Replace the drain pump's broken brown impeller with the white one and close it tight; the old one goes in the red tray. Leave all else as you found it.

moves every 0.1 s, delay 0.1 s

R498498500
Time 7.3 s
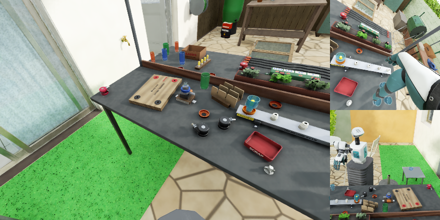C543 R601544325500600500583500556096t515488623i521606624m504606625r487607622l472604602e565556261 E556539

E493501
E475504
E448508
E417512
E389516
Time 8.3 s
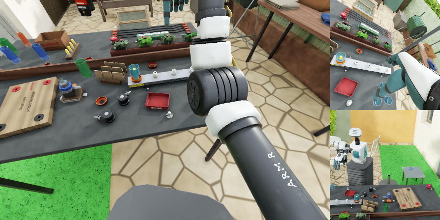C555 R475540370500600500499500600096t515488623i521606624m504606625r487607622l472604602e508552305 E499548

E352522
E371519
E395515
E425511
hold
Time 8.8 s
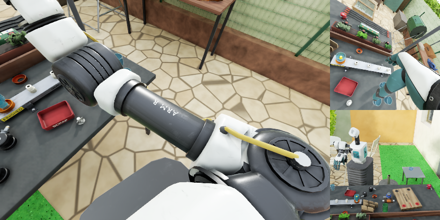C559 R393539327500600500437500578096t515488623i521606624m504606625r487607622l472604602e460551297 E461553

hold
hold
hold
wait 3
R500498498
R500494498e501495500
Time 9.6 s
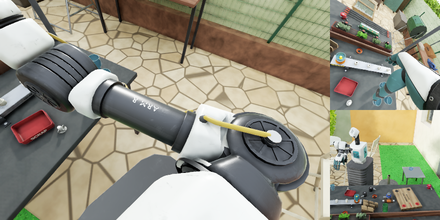C559 R387539320500600500432500573096t515488623i521606624m504606625r487607622l472604602e455551295 E457554

R501488498e502489499
R502480498e504481499
R502476498e505475498
R501472498501500500500e505470499
R500472498e505470499
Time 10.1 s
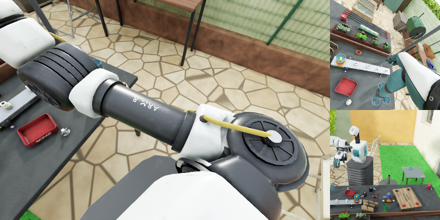C558 R386538322500600500432500573096t515488623i521606624m504606625r487607622l472604602e455548297 E457554

R500476499e505473500
R500479499e504477499
R500481499e504478499
R500481498e503479498
R500480498e503479498
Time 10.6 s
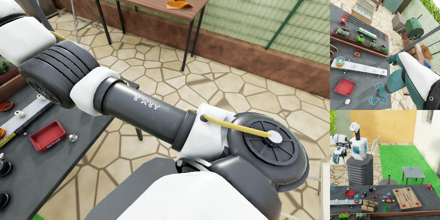C557 R383537325500600500432500573096t515488623i521606624m504606625r487607622l472604602e454546299 E457554

R501480498e503479498
R501477498e503477498
R502470497501500501500e503472498
R502468496e503471498
R503469496501501501500e502473498
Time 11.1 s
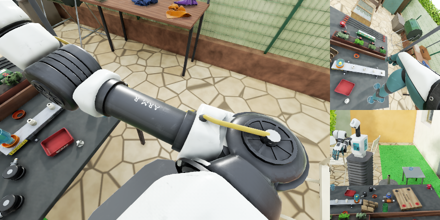C555 R381537327499600501432499573096t515488623i521606624m504606625r487607622l472604602e453546300 E457554

R502471496e502474498
R502471497501500501500e502475498
R502471497e502474498
R502471497e501474498
R502473497501500500500e501475498
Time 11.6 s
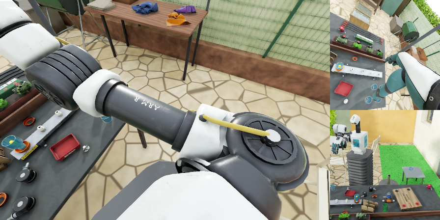C555 R380535328498600502432497573096t515488623i521606624m504606625r487607622l472604602e453545301 E457554

R501478497e500480498
R500486497e500488498
R500492498
hold
hold
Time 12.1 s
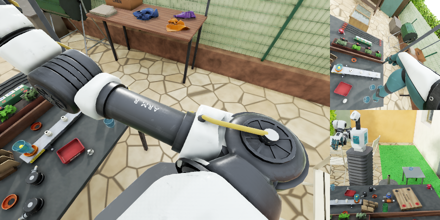C554 R380536328498600503432496573096t515488623i521606624m504606625r487607622l472604602e452547301 E457554

hold
R501497498
hold
B500500502
B502502507
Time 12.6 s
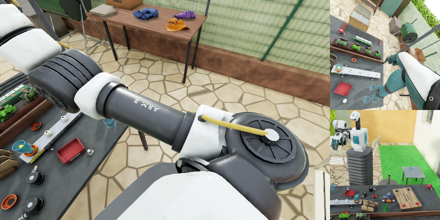C554 R380536328498600503432496573096t515488623i521606624m504606625r487607622l472604602e452547301 E457554

B504504515
B506506524
B508509532
B511511540
B512513548
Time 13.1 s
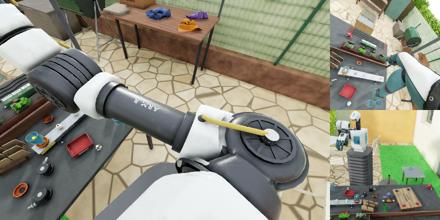C554 R379536328498600503432496573096t515488623i521606624m504606625r487607622l472604602e451547301 E457554

B513515555
B515516560
B517518567
B517519571
B518521576
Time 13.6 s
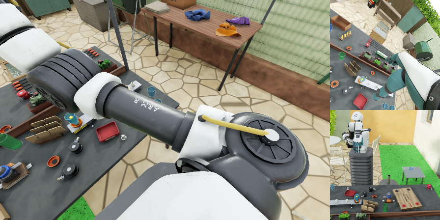C554 R380536328498600503432496573096t515488623i521606624m504606625r487607622l472604602e452547300 E457554

B519522578
B519523581
B519523581
B520523582
B520522581
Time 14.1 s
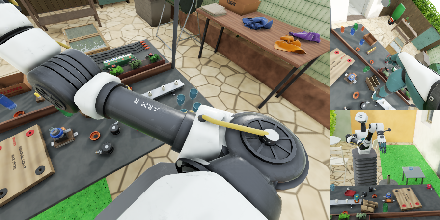C554 R380536327498600503432496573096t515488623i521606624m504606625r487607622l472604602e452547300 E457554

B519522581
B518521578
B518520575
B517520571
B516519566
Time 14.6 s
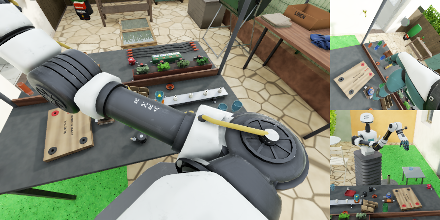C554 R380536327498600503432496573096t515488623i521606624m504606625r487607622l472604602e452547300 E457554

B515516560
B513514554
B512512547
B510510539
B508508531
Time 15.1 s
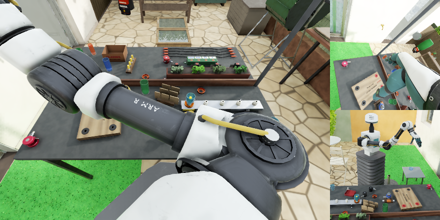C554 R380536328498600503432496573096t515488623i521606624m504606625r487607622l472604602e453547301 E457554

B505507523
B504504515
hold
hold
hold
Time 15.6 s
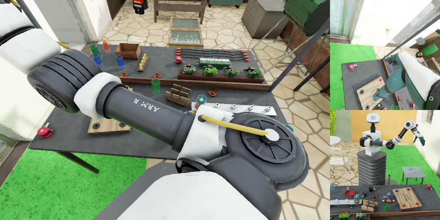C554 R380536328498600503432496573096t515488623i521606624m504606625r487607622l472604602e452547301 E457554

hold
hold
hold
hold
Rr500499500
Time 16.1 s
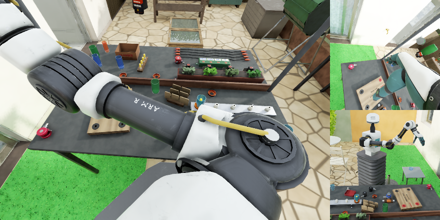C554 R380536328498600503432496573096t515488623i521606624m504606625r487607622l472604602e452547301 E457554

Ri501500500m501500500r500482501l500495503
Ri502500500r501452490l503467506
Rm502500500r502437461l507440489
Ri502500500r502454449l507441460
Rr502480458l502468454
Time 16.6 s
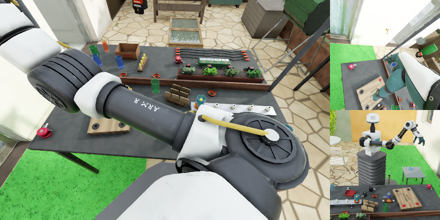C554 R380536328498600503432496573096t515488623i523605624m506606625r489542588l478546593e452547301 E457554

Rr501497482l501493468
Rl501501491
Rr500501495l501501496
Rr500501496
R500499500500501501500r500500498l500500498
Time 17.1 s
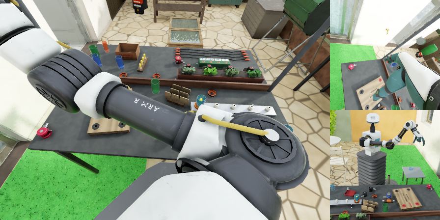C554 R380536328498600503432496573096t515488623i524605624m506606625r490540567l479539561e452547301 E457554

R500499502500502502500r500500499l500500499
R500500505500504504500
R500500507500505505500
R500500509500506507500
R501499510500507508500
